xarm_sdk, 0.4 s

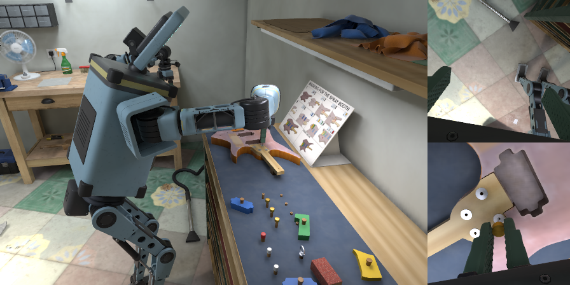R 575 -194 90, 0 0 -100, 55 83 0, 14. L 374 415 191, 1 0 -100, -2 -100 0, 110. Base. Camera -233 -1136 711, 45 77 -46, 86 -51 -2
right.set_servo_cartesian([574.9, -193.9, 90.1, 179.8, 0.0, 146.6])
right.set_gripper_position(111)
left.set_servo_cartesian([374.4, 415.0, 190.7, -180.0, -0.6, -1.0])
left.set_gripper_position(850)
base.move(0.0, 0.0, 0.0)

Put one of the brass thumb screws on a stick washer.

right.set_servo_cartesian([574.7, -193.8, 79.9, 179.8, 0.1, 146.6])
right.set_gripper_position(0)
left.set_servo_cartesian([374.4, 414.9, 190.8, -180.0, -0.6, -1.0])
base.move(0.1, 0.1, 0.0)
